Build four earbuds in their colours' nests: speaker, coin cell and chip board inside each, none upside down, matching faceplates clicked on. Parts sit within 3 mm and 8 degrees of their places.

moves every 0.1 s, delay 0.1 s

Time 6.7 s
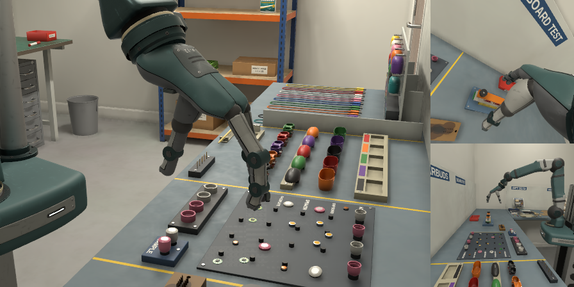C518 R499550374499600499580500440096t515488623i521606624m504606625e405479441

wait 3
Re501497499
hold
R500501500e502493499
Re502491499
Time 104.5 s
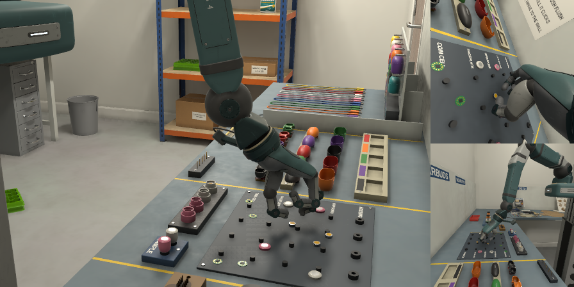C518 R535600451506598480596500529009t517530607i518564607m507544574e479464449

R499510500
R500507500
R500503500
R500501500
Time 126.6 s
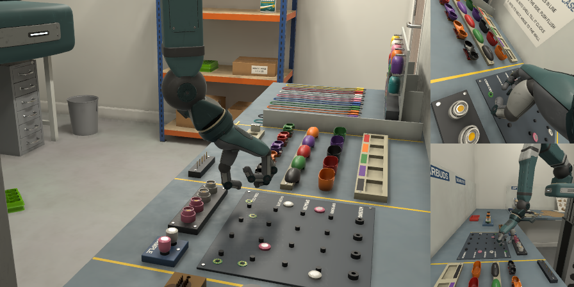C518 R517598474503600501598497518012t518528607i518566608m507544574e476458462

R501508502
hold
hold
hold
R500503501
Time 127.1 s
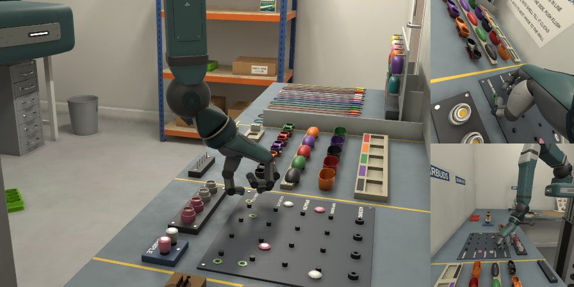C518 R518601475503600501598497519012t518528607i518566608m507544574e477462463

R499507502
R499509502
R500510501500500500500
R500508501
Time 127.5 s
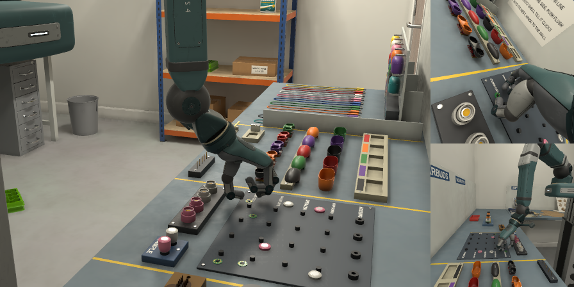C518 R518604476503600501598497519012t518528607i518566608m507544574e478465464

R499506500
hold
hold
Rt499505500i500495500
Rt500505500
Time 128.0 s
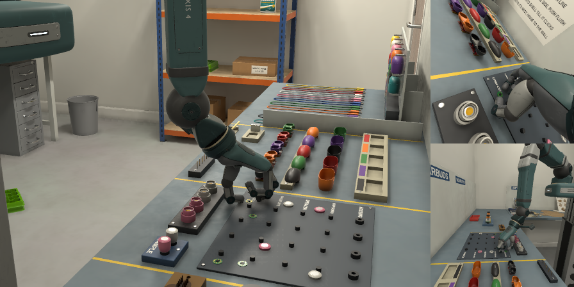C518 R517605476503600501598496519011t518528606i518566608m507544574e478466464

Ri501495500
R500501500i500495500
Ri500495500
Rt500502500i501495500
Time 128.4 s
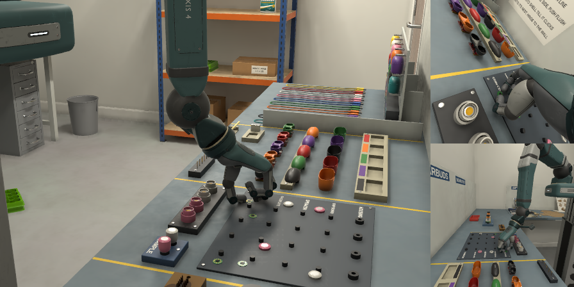C518 R517605476503600501598496519003t518533606i518559608m507544574e478466464

Rt500499500i500499500
Ri500500499m500500498
hold
Rt500501500i500498500m500500497
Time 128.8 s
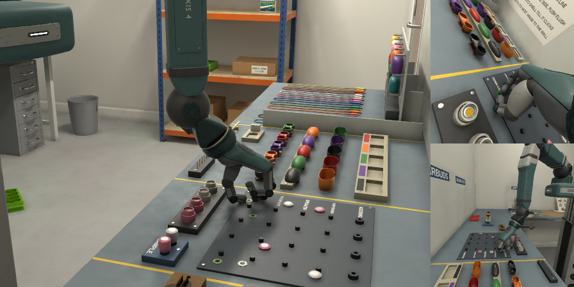C518 R518605476503600501598496519003t518533606i518558608m507544573e478466464

hold
hold
hold
R500496500
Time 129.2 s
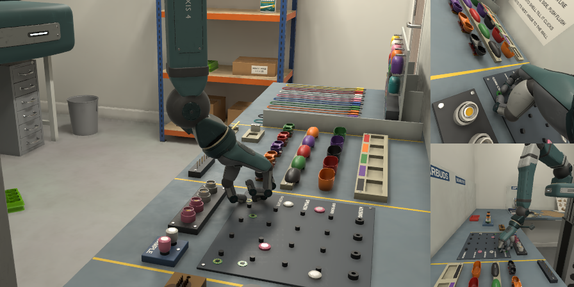C518 R518605476503600501598496519002t518533606i518557608m507544571e478466464

R499489500
R494479502500499500500
R487474505500498500500
R474480510500496500500
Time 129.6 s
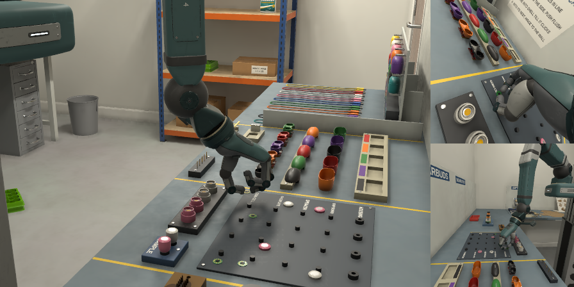C518 R516599477503600501598496520002t518533606i518557608m507544571e477462464

R463490514500494500500
R464499514500494500500
R473504511500496500500
R484507507500497500500
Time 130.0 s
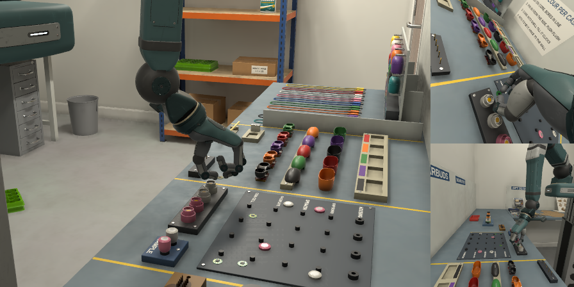C518 R502596482504600501596496527002t518533607i518557608m507544571e473456469

R492507504
hold
hold
R500500500
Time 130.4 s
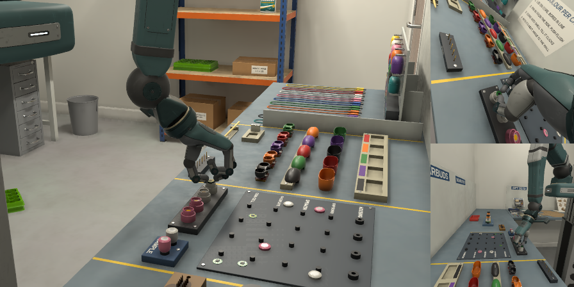C518 R499598483504600501596496529002t518533607i518557608m507544571e474458471

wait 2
Ri500499500
Rt500499500i500501500
Rt500496500i500503500
Rt500494501i500506500
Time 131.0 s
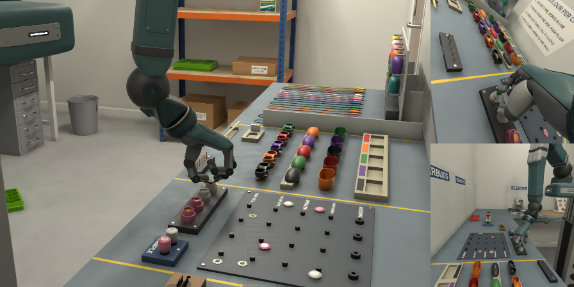C518 R499598483504600501596496529003t518533606i518558609m507544571e474458471

Rt500496500i499508499m500500502
Rm500500503
hold
hold
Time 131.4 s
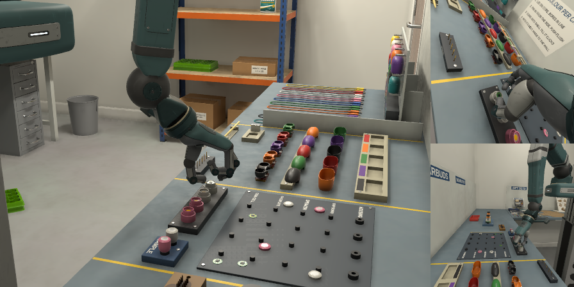C518 R499598483504600501596496529012t518528606i517566608m507544574e474458471

Rm500500501
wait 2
R499495500500500502500t499496500i499503500
R497491499499500504500
R489493498
R483498496i500501500
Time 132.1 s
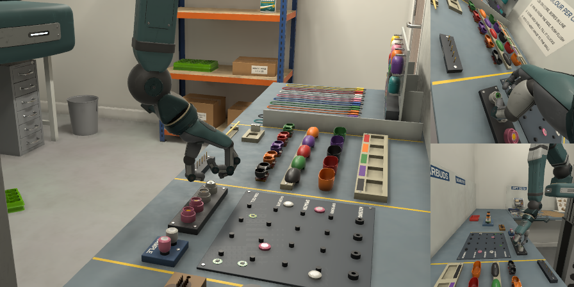C518 R499596483501600500596499529016t517525606i517569608m507544574e473456471

R487504497
R495508499
R499508500
R500505500
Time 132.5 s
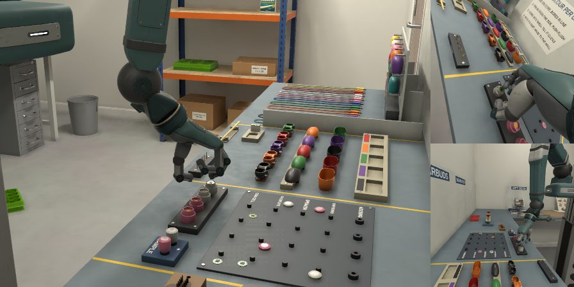C518 R494597482500600500596500529018t517524606i517569608m507544574e473457472

hold
hold
R500496500
R500492500
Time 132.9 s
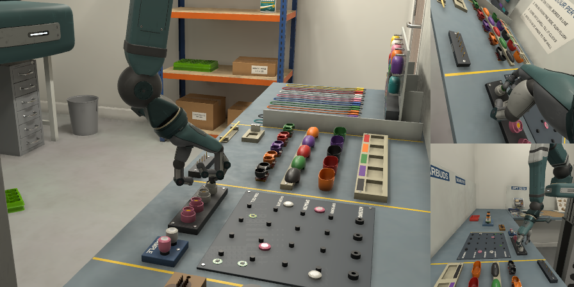C518 R494598482500600500596500529018t517524606i517569608m507544574e473458472

R505493499
R509496498500501500500
R508498498
hold
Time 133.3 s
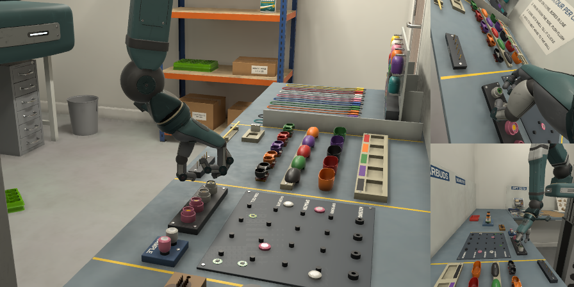C518 R496596482500600500596500529018t517524606i517569608m507544574e473455471

hold
hold
R504498496500501500500
R508497491500503500500t501504500i501496500
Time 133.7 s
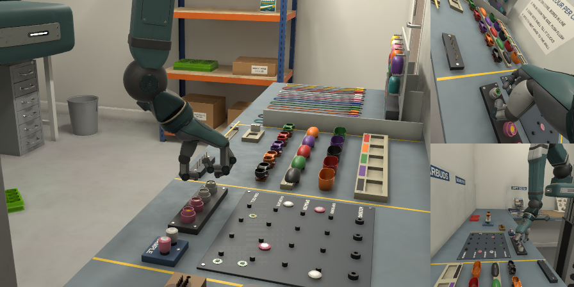C518 R497596482500600500596500528018t517524606i517569608m507544574e473455470

R516497483500506500500t500502499i500498499
R524498476500508499500t500503500i500497500
R531499468500509498500t500501500i500499500
R534500463500510498500t500502500
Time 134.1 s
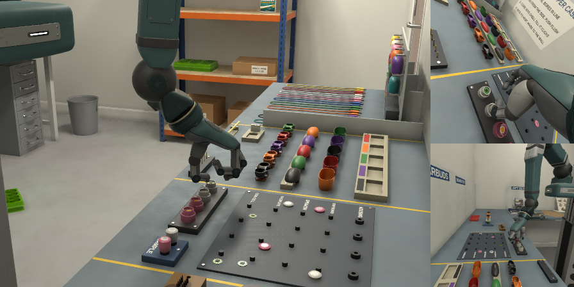C518 R503595475501600500598499521014t517527606i517567607m507544574e474454465

R532505465500510498500t500501499i500498499
R526510471500508498500t500499500i500500501
R516514482t500501500i500498500
R508514491t500500501i500500501
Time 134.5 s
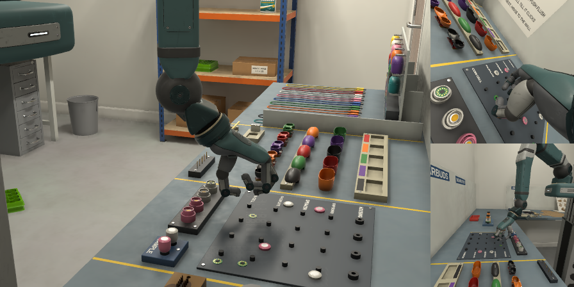C518 R516597462503600501600497508012t517528606i517565607m507544574e477457455

R502509496500501500500
Ri500501500
hold
hold
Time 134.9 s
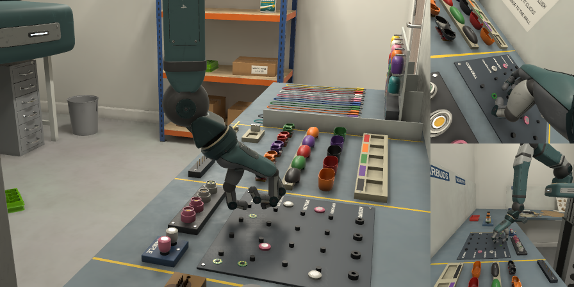C518 R518601459503600500600497506011t517528607i517565608m507544574e478461453

R500503502500499500500
R500507503
R500509503
R500509502
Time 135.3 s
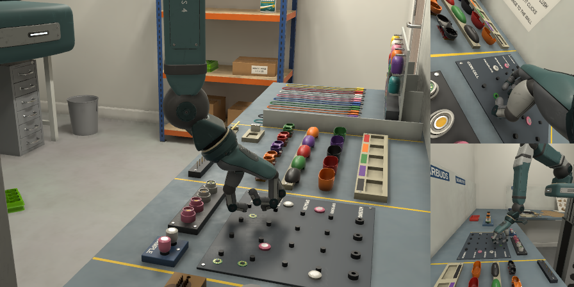C518 R518603460503600500600497507012t517528607i517566608m507544574e478463453

R500508501
R500506500
hold
hold
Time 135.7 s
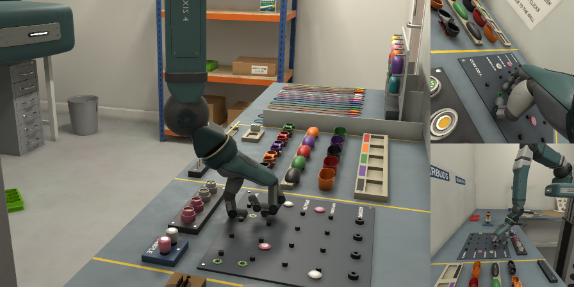C518 R518605460503600500600497507011t517528606i517566608m507544574e479466454

Rt501505500i501495500
hold
Ri500495500
Ri500495500
Ri500495500
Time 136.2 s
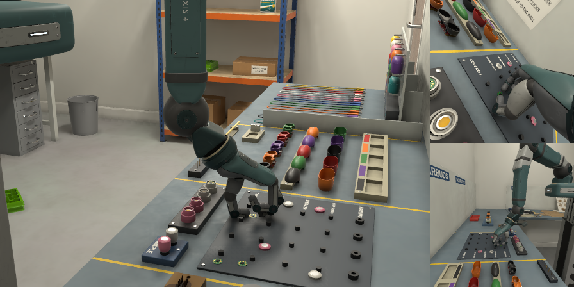C518 R518605460503600500600497507004t518533606i518561608m507544574e479466454

Rt500502500i501495500
Rt500499500i500499500
Ri500500499m500500498
Rt500500499i500498499
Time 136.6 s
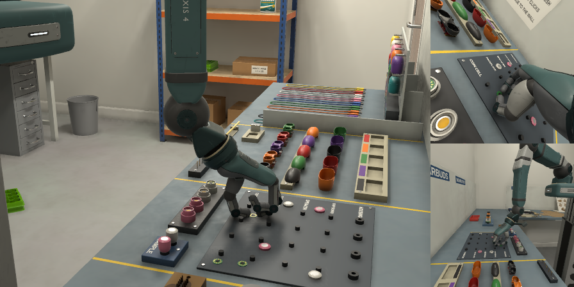C518 R518605460503600501600497507003t518533606i519558608m507544574e479466454

Rt500501500m500500497
hold
hold
hold
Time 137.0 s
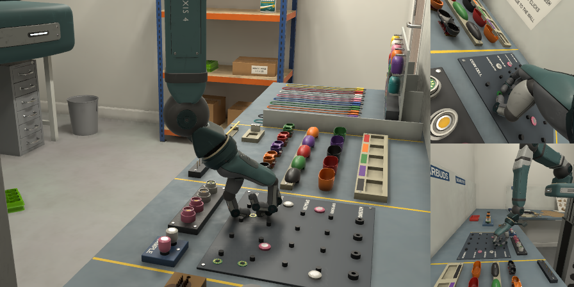C518 R518605460503600501600497507003t518533606i518558608m507544571e479466454

R499496500
R499490500
R497481501500499499500
R492476504
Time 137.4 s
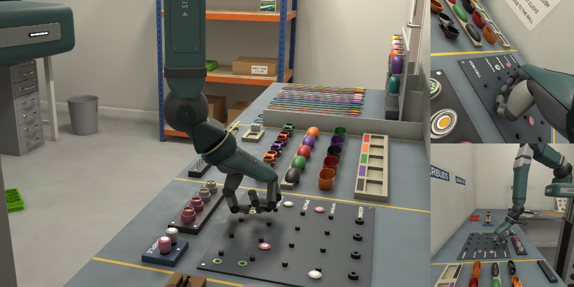C518 R518603461503600500600497507002t518533606i518558608m507544571e479464454

R480480511500497500500
R468488518500494501500
R462495521500493501500
R463499521500493500500
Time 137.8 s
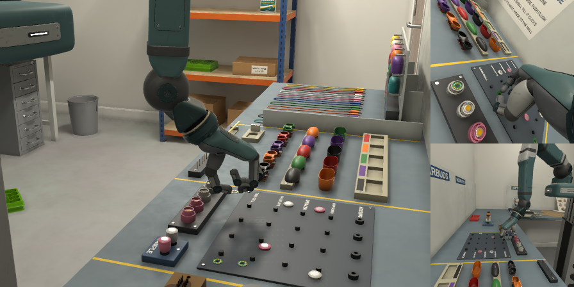C518 R508595466504600500599496513002t518533607i518558608m507544571e476456457

R470503517500495500500
R478505512500496500500
R488506507
R495506504500499500500
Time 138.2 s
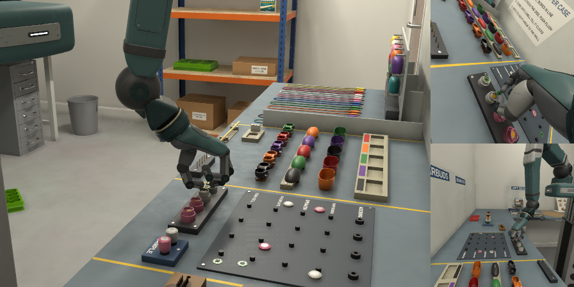C518 R497596472504600500598496520002t518533607i518558608m507544571e475457463

R498504502
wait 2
Ri500499499
Ri500499500
Rt500499500i500501500
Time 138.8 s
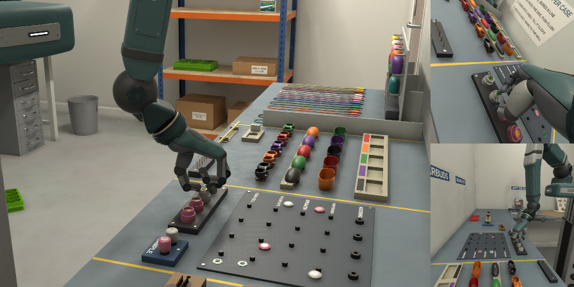C518 R496598473504600501598496521002t518533606i518558608m507544571e476459464

Rt500496501i500503500
Rt500494501i499506500
Rt500496500i499507500m500500502
hold
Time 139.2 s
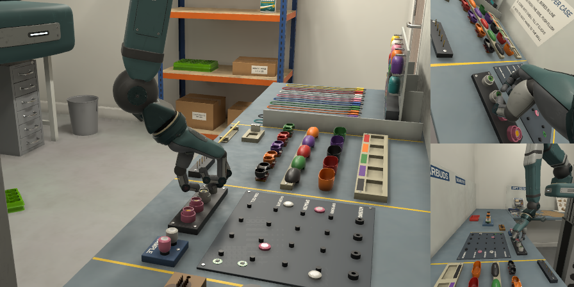C518 R496598473504600501598496521008t518529607i518561608m507544571e476458464

Rm500500503
hold
hold
R500495498
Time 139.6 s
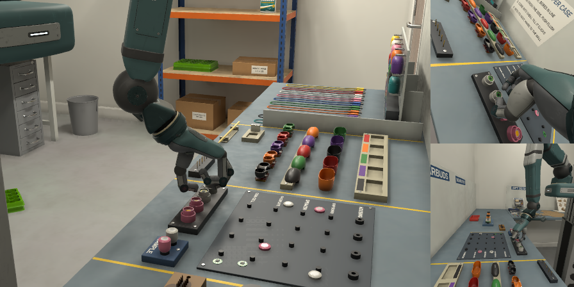C518 R496598473504600501598496521012t518528607i517566608m507543574e476458464

R500490494500502500500
R502491482500505500500
R503495469500509500500
R505498457500512500500
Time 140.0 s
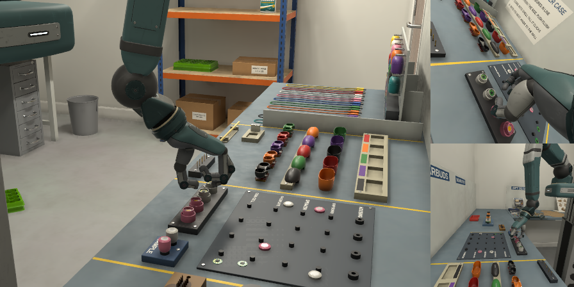C518 R496595468504600500599496516012t518528607i517566608m507543574e475456462

R506500449500514500500
R506500444500516500500
R505500443500516500500
R506500443500515500500
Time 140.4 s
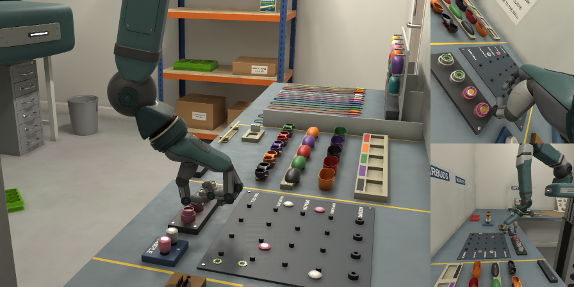C518 R499595444504600500600496491012t518528607i517566608m507543574e476455442

R506501445499514500500
R504505451499512500500
R503510460499510500500
R502514474500506500500
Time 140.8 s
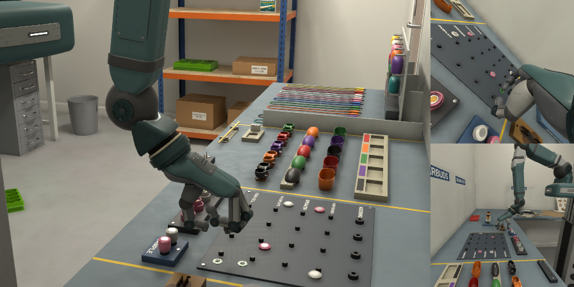C518 R501596426504600500597496475012t518528607i517566608m507543574e474456430

R501514488
R499509496
R499503498500500500500
hold
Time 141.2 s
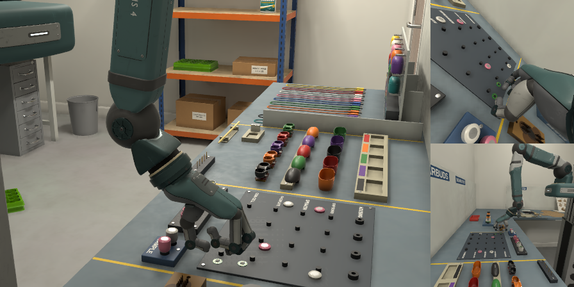C518 R501601421503600499596497472012t518528607i517566608m507543574e475461425

hold
R501503501
R501507503500499500500
R501509503
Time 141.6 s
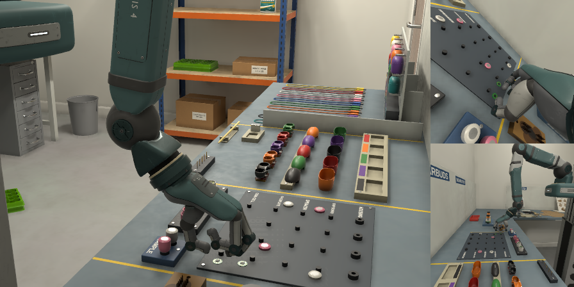C518 R501602421503600499596497472012t518528607i517566608m507543574e475461425

R500509501
R500508500
R500505500
R500503500
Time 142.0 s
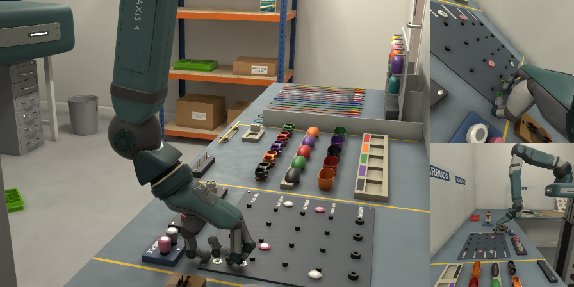C518 R502605422503600499596497472012t518528607i517566608m507543574e476465425

hold
Rt500505500i501495500
hold
Ri500495500
Ri500495500
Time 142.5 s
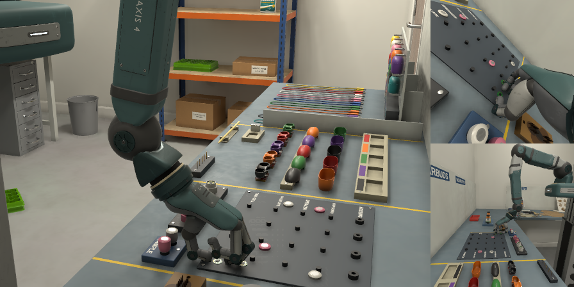C518 R502605422503600499596497472006t517532606i518561608m507543574e476466425

Ri500495500
Rt500502500i500495500
Rt500499500i500499500
Ri500500499m500500499
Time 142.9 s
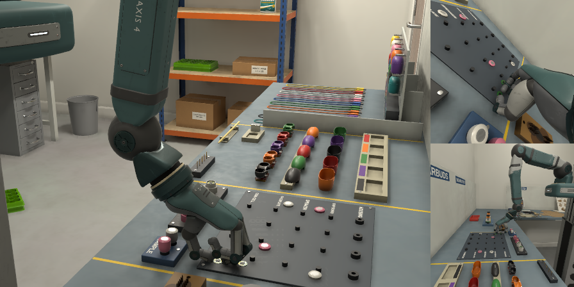C518 R502605422504600499596496472003t518533606i518557608m507543574e476466425

Rm500500498
Rt500501500i500498500m500500497
hold
hold
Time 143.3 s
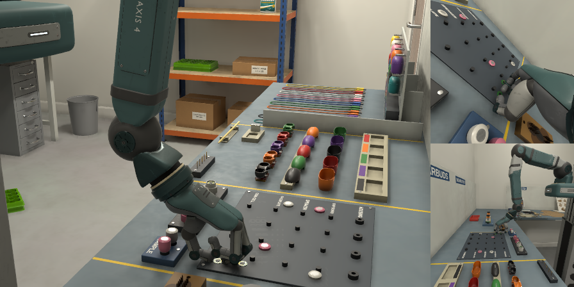C518 R502605422503600499596496472003t517533606i518558608m507544572e476466425

hold
R499495500
R499489501
R499480505500498500500
R497474513500496500500
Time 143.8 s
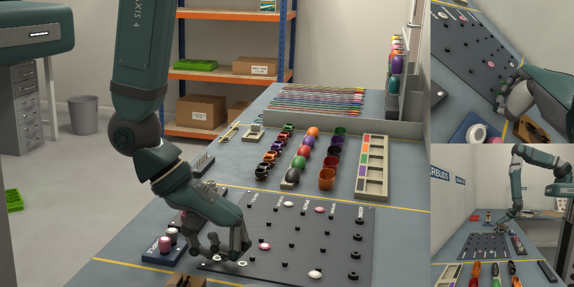C518 R502603422503600499596497472003t517533606i518557608m507543571e476464425

R494480529500493500500
R490490543500489500500
R489496551500487500500
R489499553500486500500
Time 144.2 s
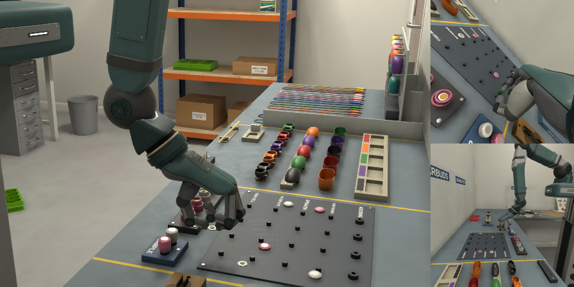C518 R498595435504600499599496485003t517533606i518557608m507543571e475456437

R489501552500486500500
R489501550500486500500
R491502541501489500500
R493504531501492500500
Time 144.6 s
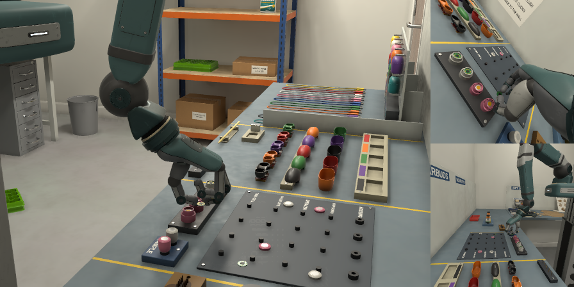C518 R494595454504600500600496503003t518533606i518557608m507543571e476456450

R496506519501495500500
R499506509500497500500
R500504503
hold
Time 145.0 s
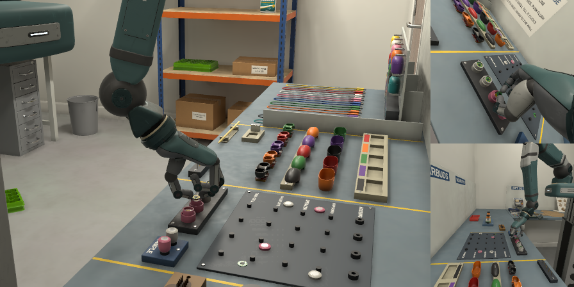C518 R493597462504600500599496511003t518533606i518557608m507543571e477459457

R499500501
hold
hold
hold
